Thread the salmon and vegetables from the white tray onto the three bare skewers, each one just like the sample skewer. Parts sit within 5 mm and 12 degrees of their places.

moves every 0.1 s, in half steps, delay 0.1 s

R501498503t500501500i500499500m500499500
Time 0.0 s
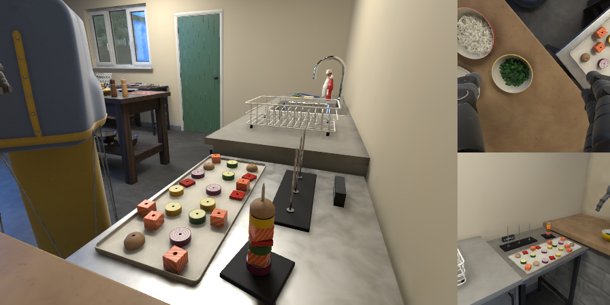C520 R398508325499600500593501538152t500408677i515590678m485590678e290398319

Rt500509500i500491500m500491500
R501496503t500512500i500488500m500488500
Rt500511499i500489499m500489499
Rt500508499i500490499m500490499
Rt500507500i500489500m500489500
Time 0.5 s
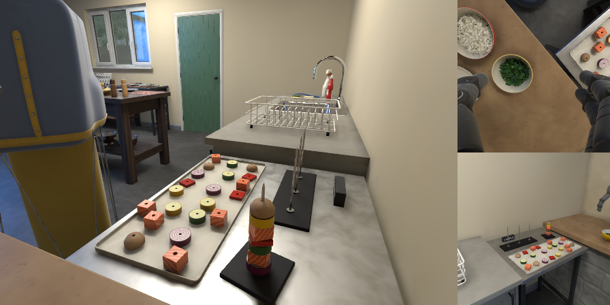C520 R398508325499600500593500538133t500421677i515577678m485577678e290398319

Rt500506500i500488500m500488500
Rt500506500i500488500m500488500
Rt500507500i500488500m500488500
Rt500508500i500488500m500488500
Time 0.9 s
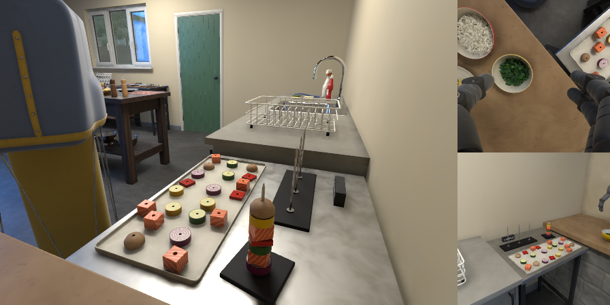C520 R398508325499600500593500538113t500428677i515564678m485564678e290398319

R502496507t500508500i500488500m500488500
Rt500509500i500488500m500488500
R502496505t500509500i500488500m500488500
Rt500510500i500488500m500488500
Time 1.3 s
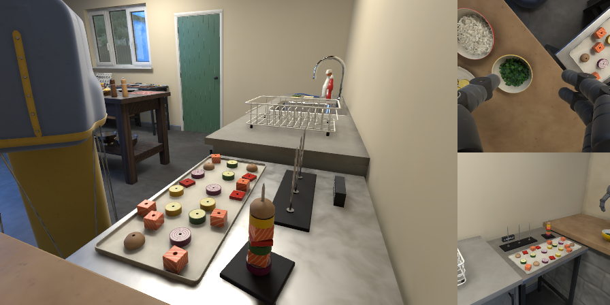C520 R398507325499600500593500538086t500439677i515548678m485548678e290398320

Rt500510500i500489500m500489500
Rt500510500i500495500m500495500
Rt500512500i500496500m500496500
Rt500512500
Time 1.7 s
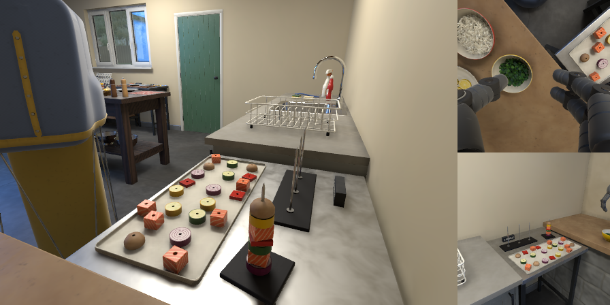C520 R398507325499600500593500538063t500452677i515537678m485537678e290398320

Rt500501500 B500500501
Rt500502499i500495499m500495499 B500500506
Rt500505500i500499500m500499500 B500500515
Rt500504500i500499500m500499500 B500500525
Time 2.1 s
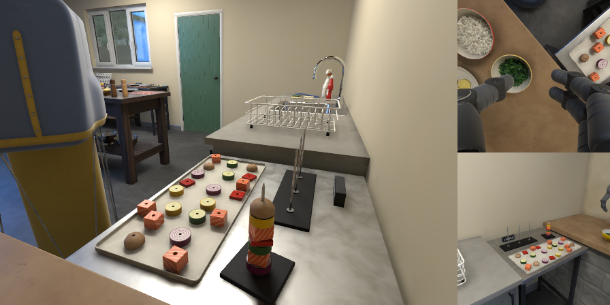C520 R399507326499600500592500539055t500457677i515535678m485535678e291398319

Rt500506499i500497499m500497499 B500500535
Rt500501500i500501500m500501500 B500500545
Rt500501500 B500500553
B500500560
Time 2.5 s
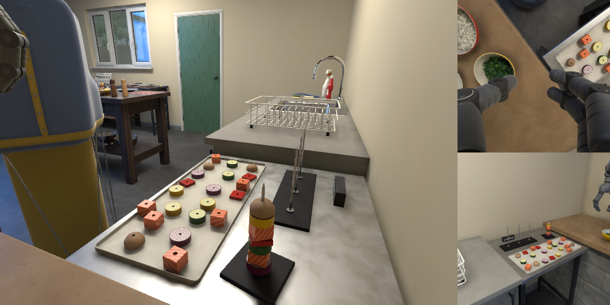C520 R416507336499600500587500550047t500463676i515533677m485533677e313398317

B500500567
B500500573
B500500576
B500500579
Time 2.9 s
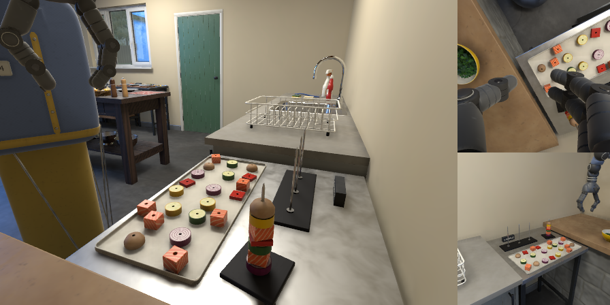C520 R437507355499600500577500564049t500463676i515534678m485534678e336398318

B500500580
B500500581
B500500579
B500500576
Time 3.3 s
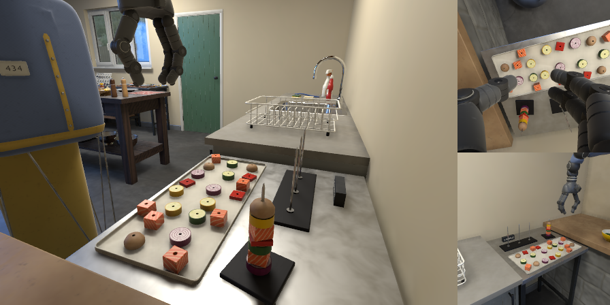C520 R461507387499600500559501581049t500463676i515534678m485534678e371398326

B500500572
B500500567
B500500560
B500500552
